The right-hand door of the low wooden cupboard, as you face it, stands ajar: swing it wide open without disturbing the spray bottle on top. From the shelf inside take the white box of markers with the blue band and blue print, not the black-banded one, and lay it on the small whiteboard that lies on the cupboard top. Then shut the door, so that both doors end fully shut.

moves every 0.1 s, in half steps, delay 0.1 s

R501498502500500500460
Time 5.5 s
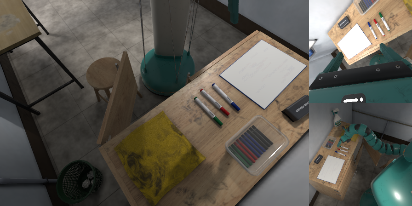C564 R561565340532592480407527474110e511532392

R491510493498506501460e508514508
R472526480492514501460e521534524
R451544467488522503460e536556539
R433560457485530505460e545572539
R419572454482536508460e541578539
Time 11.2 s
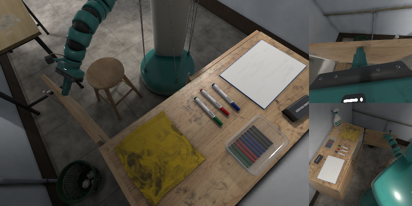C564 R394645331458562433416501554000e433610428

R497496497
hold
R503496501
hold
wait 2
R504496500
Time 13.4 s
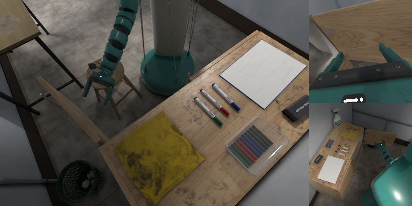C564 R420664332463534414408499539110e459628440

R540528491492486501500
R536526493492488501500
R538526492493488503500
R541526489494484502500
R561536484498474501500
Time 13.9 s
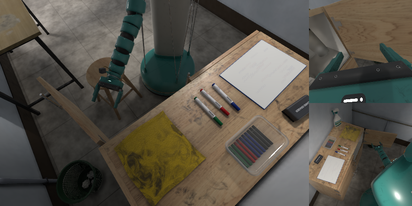C564 R429670330470528409405500531110e469627434

R576542480502466499500
R577540482508462499500
R568528481512462497500e454510494
R562522482515464500500e453504488
R564518481518464501500
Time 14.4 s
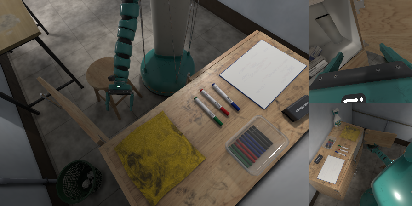C564 R446679325496531405400500504110e462629432

R561514480518464501500
R560516483516466502500
R556516484517468504500
R551514487515470504500
R542510491512476503500
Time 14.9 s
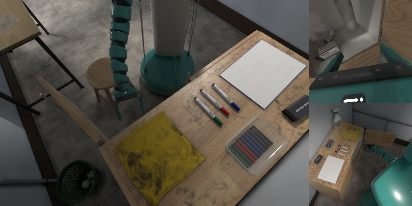C564 R462684320524544414404500473110e453626423

R529508496510484502500
R512502497505492502500
hold
hold
hold
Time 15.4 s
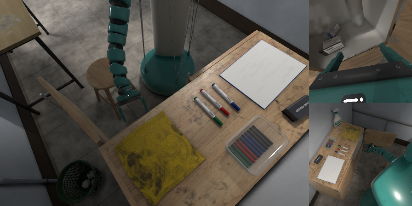C564 R468685319534550421408500461110e452622416

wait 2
Re499510507
Re496516511
Re496524515
R503496501e495524513
Re495524513
R501498502
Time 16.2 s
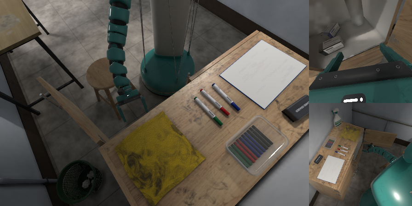C564 R468685319534551421408500461110e450625418

Re494522511
Re500534515
Re493534514
R500496500e482528510
Re478524510
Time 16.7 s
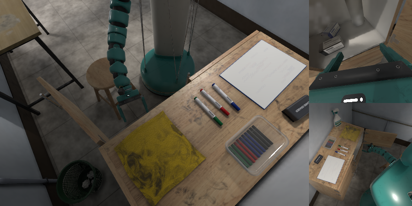C564 R468685319534551421408500461110e448632422

R499498503e480522509
Re481522506
Re477522503
R503496501e476520504
Re477518503
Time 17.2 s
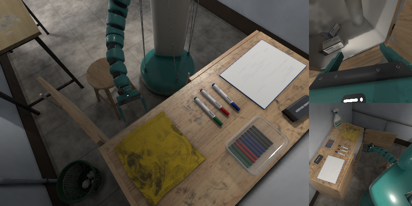C564 R468685319534551421408500461110e442637423

Re478516501
Re480516500
Re482516499
Re482516499
Re482516499
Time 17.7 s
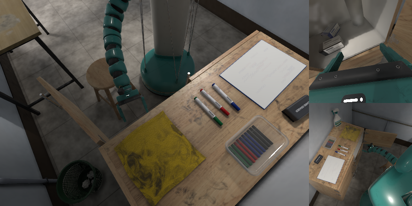C564 R468685319534550420408500461110e436641424

Re482516499
Re484516498
Re486514497
R502498499e488514497
Re488514497
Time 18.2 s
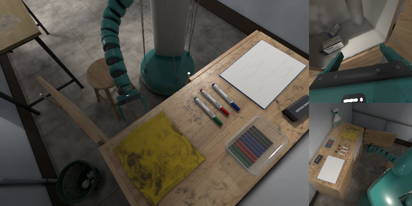C564 R468685319534551421408500461110e432645423

Re488516497
Re488516498
Re490514498
R501500502e493510499
Re495508498
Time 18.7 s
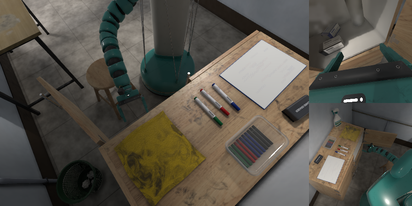C564 R468685319534550420408500461110e429648423

R503500501
Re497508499
R503500501
hold
hold
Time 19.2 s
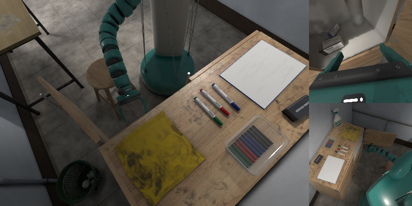C564 R468685319534550421408500461110e428650423

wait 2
R503498501
Re497502499
hold
Re497506499
Re497506499
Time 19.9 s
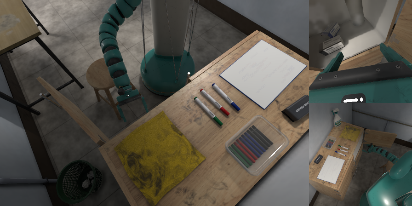C564 R468686319534550421408500461110e427650422

R501496502e495508498
Re495508498
Re495512498
Re495516498
Re495520498
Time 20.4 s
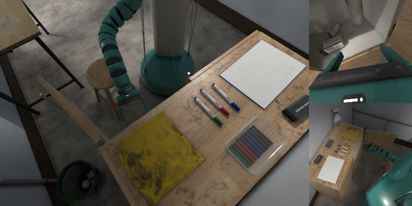C564 R468685319534550421408500460110e426652422

Re494522496
Re494524496
Re493526494
Re495524493
Re495524493
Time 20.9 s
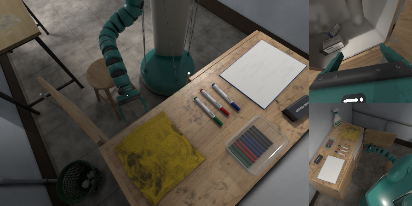C564 R468685319534550421408500461110e425657421

Re495524493
Re495524493
R502498499e494522492
Re494522492
Re494524492
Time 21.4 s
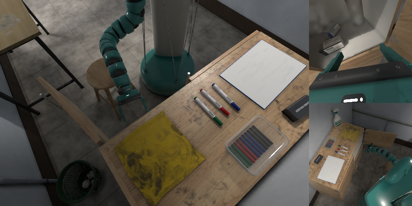C564 R468685319534550421408500461110e423663420

Re494524492
Re494522492
Re493522490
Re493522490
Re493522490
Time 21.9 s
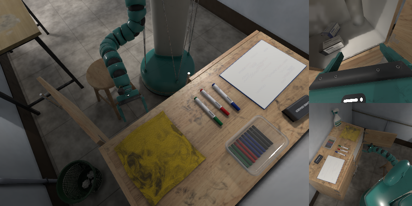C564 R468685319534550421408500461110e421669417

Re495522489
R503500501e495520489
Re496516491
Re496514491
Re499514492
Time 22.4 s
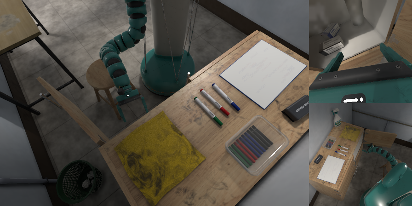C564 R468685319534550421408500461110e420673415

hold
Re499514494
hold
Re499510494
hold
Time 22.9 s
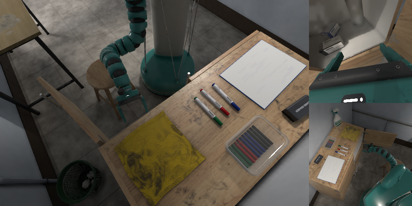C564 R468685319534550421408500461110e420676413

R501502502
hold
hold
hold
R528504490499496503500
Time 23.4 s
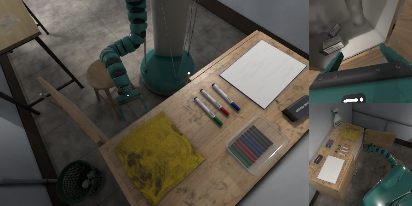C564 R468685319534550421408500461110e420677413

R558510479496490506500
R587514469495486509500
R602514464494482511500
R610514461494482511500
R611516460492480512500
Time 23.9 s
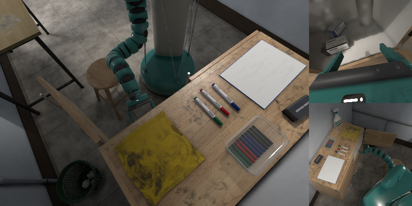C564 R481688314538550422412495453110e431680404

R611516460491480510500
R611514460491480510500
R611512460490480511500
R611510460490478511500
R611512460490476511500e605528450
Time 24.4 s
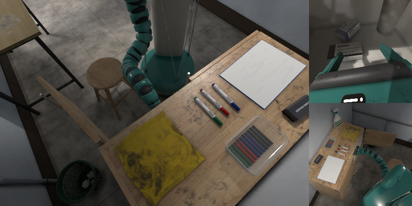C564 R512693302549549428425483437110e455685392

R612514462489476509500
R614506461488476507500
R607508465491476508500
R584504472490480507500
R562504482492486506500
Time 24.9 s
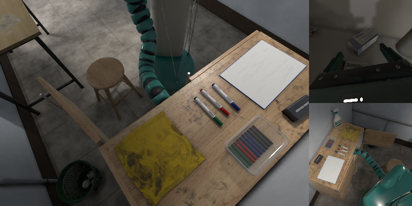C564 R538696292560548436440473424110e482686380

R534504492
hold
hold
hold
hold
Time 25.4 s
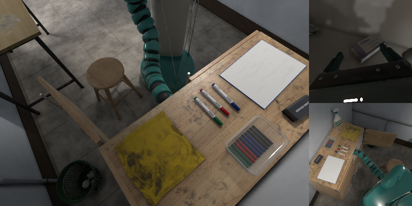C564 R549697289564547439448468421110e489684378

hold
hold
R498498501
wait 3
R515508485
R530520469502502499500
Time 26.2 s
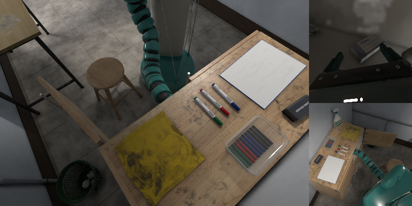C564 R549697288564547439448468421110e489684378

R540526461
R542528460503502501500
R539522464
R535520470501502502500
R528518475
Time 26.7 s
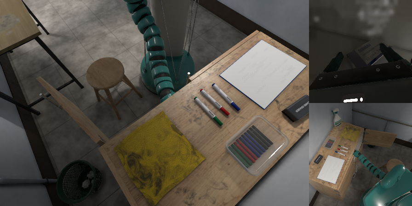C564 R559704278564548440447470421110e501676371

R522512480
R501508482
R483502486
R465502489
R457498492
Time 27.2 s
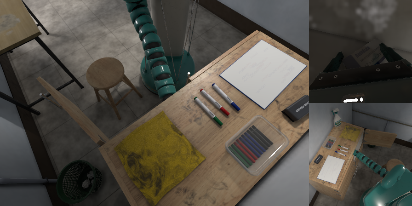C564 R560707272563548439447470421110e502666364

R456496493
R454498489
R458500488
R463500490
R475496493
